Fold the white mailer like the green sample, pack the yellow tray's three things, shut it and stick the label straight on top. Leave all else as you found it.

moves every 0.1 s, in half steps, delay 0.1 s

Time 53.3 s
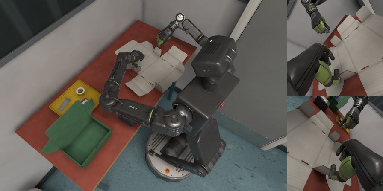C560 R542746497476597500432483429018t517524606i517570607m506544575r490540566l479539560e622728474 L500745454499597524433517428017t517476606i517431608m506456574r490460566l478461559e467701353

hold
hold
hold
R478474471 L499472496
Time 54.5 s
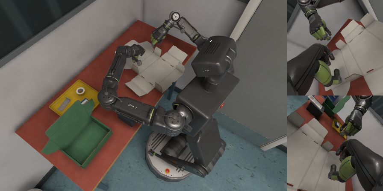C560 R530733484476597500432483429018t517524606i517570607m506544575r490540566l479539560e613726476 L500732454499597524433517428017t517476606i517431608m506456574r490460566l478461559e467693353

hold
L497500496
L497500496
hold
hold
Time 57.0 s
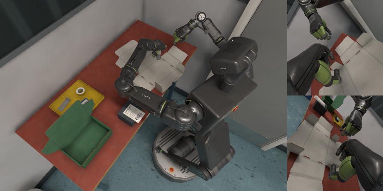C560 R568734490476597504421483441018t517524606i517570607m506544575r490540566l479539560e650726468 L534733465503597524422517440017t517476606i517431608m506456574r490460566l478461559e485695371

Le511552506
Le513550506
L499500496e515548508
Le511530505
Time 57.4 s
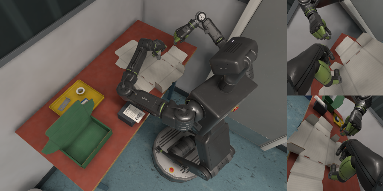C560 R568734490476597504421483441018t517524606i517570607m506544575r490540566l479539560e650726468 L534733465503597524422517440017t517476606i517431608m506456574r490460566l478461559e488708373

hold
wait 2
Lt500501501i500499502
Lt501506508i499492510m499499511r500501505l501500501
Lt502519517i500478517m498486535r499499524l501502514
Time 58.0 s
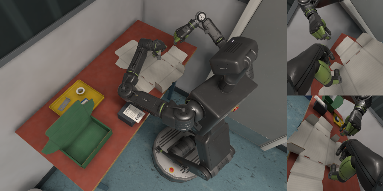C560 R569734490476597504421483441018t517524606i517570607m506544575r490540566l479539560e650726468 L534733465503597524422517440019t517477609i517428611m506457577r490460567l479461560e488709373

Lt499530516i502471514m498463547r497474550l499490538
Lt498530508i504477506m499443538r497446549l494458547
Lt498518501i504489501m500457518r498436530l492438530
Lt498508498i503494499m500475502r500456507l494448507
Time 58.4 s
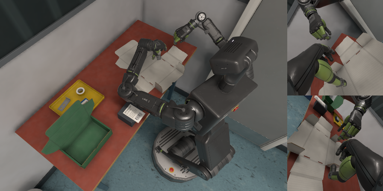C560 R569734490476597504421483441018t517524606i517570607m506544575r490540566l479539560e650726468 L534733465503597524422517440086t516508624i519399625m504413626r487426621l476439607e488709373

Li501496499m500487499r501483499l499474495
Lr500494498l500489495
Lm500495500r500497499l500494497
hold
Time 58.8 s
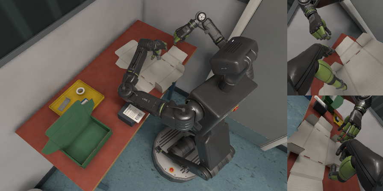C560 R569734490476597504421483441018t517524606i517570607m506544575r490540566l479539560e650726468 L534733465503597524422517440096t515512623i521394624m504394626r488395622l472398604e488709373

Rt500500501i500501502
Rt501495509i499508511m499501511r500499504l500499501
Rt502482516i501521517m499509531r499502525l501497514
Rt499470516i503529514m498538547r497527550l499509537
Rt498470508i504523506m499559538r497556550l495542546
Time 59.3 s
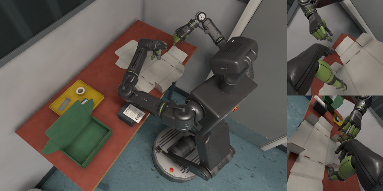C560 R569734490476597504421483441050t518507623i518591625m505553606r489542593l480536576e650726468 L534733465503597524422517440096t515512623i521394624m504394625r488393621l472396603e488709373

Rt498482501i502514500m499553519r499557530l492567527
Rt498492498i502506499r500538507l492556506
Rm500510499r500520498l498527494
Rr500511498l500508496
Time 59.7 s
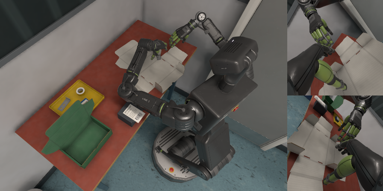C560 R569734490476597504421483441096t515489623i521605624m504605626r488600623l471601604e650726468 L534733465503597524422517440096t515512623i521394624m504394626r488393621l472396603e488709373

R483502511t500511501i500489501m500489500r500492499l501494503 Lt500483502i500512502m500512500r500512500l500509505
R453512537t500511501m500488500r500490499
R428524545503498493500t500514501i500487501m500488500r500489499 L521506493503496506500t500485501i500513501m500511500r500512500l501510505
R418532532510494484500t500512500i500489500m500488500r500489500l501491503 L563518487506492515500t500490500i500509500m500511500r500512500l501511503
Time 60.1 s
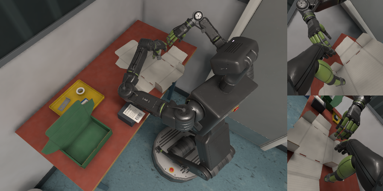C560 R562736495476597504421483441082t515498624i521595626m504595625r488595622l472597606e645725469 L535733465502597524422517440078t515498625i521405626m504404626r488404621l472405607e488709373

R419534516517490477500t500512500i500489500m500488500r500488500l501490503 L596526482512488525500t500490499i500508499m500512499r500512500l500512502
R426534505521488475500t500512500i500490500m500488500r500487500l500490502 L610528480512486527500t500488500i500509500m500512500r500512500l500513501
R433536498519488475500t500511500i500489500m500488500r500488500l500486501 L612528480512486527500t500489500i500509500m500512500r500512500l500511500
R443542498517490479500t500510500i500488500m500488500r500488500l500488500 L609530482512486527500t500490500i500511500m500512500r500512500l500510500
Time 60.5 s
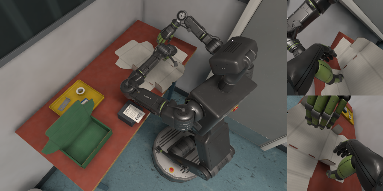C560 R546744500492599513424503435054t515512625i521582626m504581625r488581621l473585609e625719470 L554739462483594531425508434053t515485625i521416626m504418625r488418622l473420610e491708377

R458546500512494486500t500509500i500489500m500493500r500495500l500490500 L605530483514486524500t500492500i500511500m500511500r500507500l500503500
R476544499t500504500i500494500m500495500r500495500l500497500 L603532483514486524500t500498500i500506500m500505500r500505500l500503500
R490540499502500498500t500503500i500497500m500497500r500497500l500497500 L587536485511488521500t500497500i500506500m500503500r500503500
R496540501t500500499i500498500m500499500 L561544489508492515500t501493499i500505499m500502500
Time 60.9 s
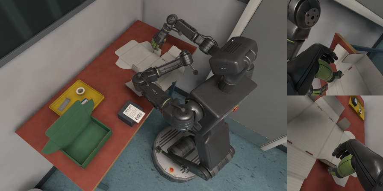C560 R539754500501598519428514432034t515521625i521570626m504571625r488572622l472574610e613716468 L575746459463585537431502427034t515478625i521427626m504429625r488428622l473427610e506711391

R496530499t500507499i500495499m500498500 L531550493505496509500t500499500i500503500m500501500
R495514497t500501500i500499500m500499500 L510552497t500501500
Rt500506499i500497499m500498499 L497552496500500500500t500502500e506540487
Rt500499500i500502500m499500500 L497552496t500501500e507552481
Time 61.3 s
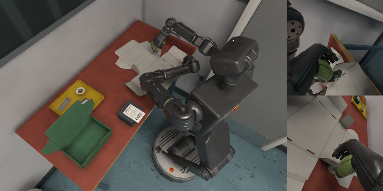C560 R538760501501598519428514432028t515525624i521567625m504569625r488570622l472572609e611718467 L581756459457582538434500425030t515475624i521431626m504430625r488430622l473428610e515717395

L500540498e508546483
Le505524491
L500500498
Rm501500500
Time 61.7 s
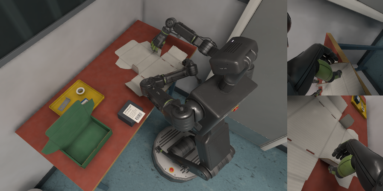C560 R538759501501598519428514432029t515525624i521569625m503569625r488570622l472572609e611718467 L581763459457582538433500425030t515476624i521431626m504430625r488430622l473428610e516726392

Ri500501500
Rt500503500i500496500m500495500r500495500l500495500 Lt500495500i500507500m500505500r500505500l500505500
Rm500495500
Rm500495500r500495500l500495500 Lt500495500i500507499m500505500r500505500l500505500
Rt500503501i500495500m500495500r500495500l500495500 Lt500496500i500507499m500505500r500505500l500506500
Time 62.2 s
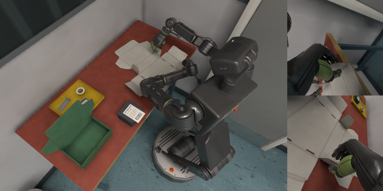C560 R538759501501598519428514432023t515527624i521565625m504565625r488566622l472568609e611718467 L581763459457582538433500425021t515472624i521437626m504435625r488434622l472432610e516726391

Rm500495500r500495500l500494500 Lt500496500i500506500m500505500r500505500l500506500
Rt500503500i500495500m500495500r500495500l500494500 Lt500496500m500505500r500505500l500506500
Rt500505500i500495500m500495500r500495500l500494500 Lt500496500i500505500m500505500r500505500l500506500
Rt500506500i500495500m500495500r500495500l500494500 Lt500496500i500506500m500505500r500505500l500506500
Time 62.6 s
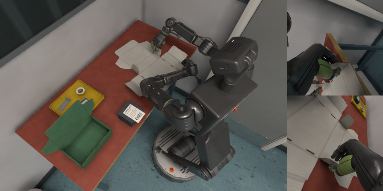C560 R538759501501598519428514432014t516531624i521560625m504559626r488559622l472560610e611718467 L581763459457582538433500425009t515467624i521443626m504441625r488441622l472440610e516726391

Ri500495500m500494500r500495500l500494500 Lt500496500i500506500m500505500r500505500l500506499
Rt499505500i500495500m500494500r500495500l500494500 Lt500495500m500505500r500505500l500505499
Rt499506500i500495500m500495500r500495500 Lt500495500m500505500r500505500
Rt500506500i500495500 Lt500497499i500505498m500501499r500508500l500506500
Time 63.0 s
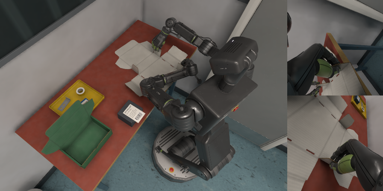C560 R538759501501598519428514432002t515536625i521554626m504553626r488553622l472553610e611718467 L581763459457582538433500425001t515463625i521448626m504447626r488447622l472446609e516726391

Rt501506498i500498499m500498499r500495500l501496500 Lt501488495i500510496m500502498
Rt502514494i500494497m500496497r500498499 Lt502480491i499513495m500504497r500503498
Rt503522490i499491495m501493496r501496498 Lt503476490i499513495r501504498l501501500
Rt503523490r501496498
